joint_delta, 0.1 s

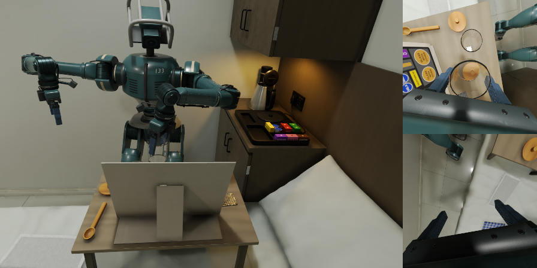R joints 114 75 -98 120 -77 100 -82, 361 -328 1056, 0 0 -100, 79 61 0, 110. L joints 90 32 -79 84 -81 96 -56, 504 119 1033, -7 -18 -98, -94 34 1, 75. Torso joints 397. Base. Camera 1296 263 1494, -89 1 -45, -2 100 7

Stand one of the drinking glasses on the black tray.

R500500500501500500501500 L493624519631524513524494 B500500500
